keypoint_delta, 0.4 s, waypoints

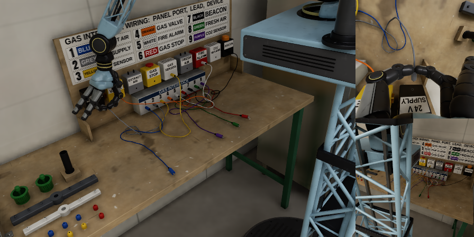R -352 602 1090, -15 99 -8, -69 -16 -70, 0, tips 0 -14 158, 30 121 160, 0 10 160, -30 126 156. Base. Camera 757, -5 53 85, 100 9 0

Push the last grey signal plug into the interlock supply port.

R493508505497500501497500501t500503498i500500499m500494497r500500499 B500500500
